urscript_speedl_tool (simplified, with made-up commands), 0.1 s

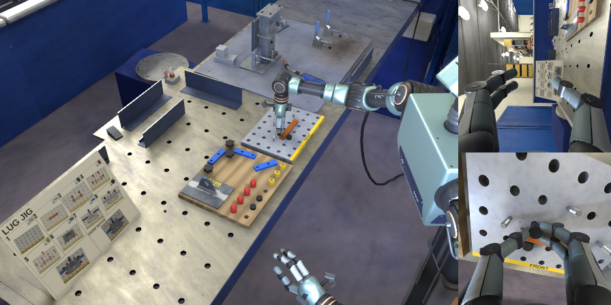R 186 1232 1516, 0 100 0, 20 0 98, 15, tips 0 -16 145, 12 16 146, -12 15 147. L 107 1027 682, -63 -2 77, -5 100 -2, 55, tips 0 37 145, 12 -35 146, -12 -35 146. Base. Camera 1283, -2 67 74, 100 3 0

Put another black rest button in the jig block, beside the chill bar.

right: speedl(in_tool([-0.004, -0.008, 0.006, 0.00, 0.00, 0.00]), a=5)
right: rq_move(255)
right: set_thumb([0.000, 0.000, 0.000])
right: set_index([0.000, 0.000, 0.000])
right: set_middle([0.000, 0.000, 0.000])
left: speedl(in_tool([0.000, 0.000, 0.000, 0.00, 0.00, 0.00]), a=5)
left: rq_move(143)
left: set_thumb([0.000, 0.000, 0.000])
left: set_index([0.000, 0.000, 0.000])
left: set_middle([0.000, 0.000, 0.000])
set_base([0.000, 0.000, 0.00])
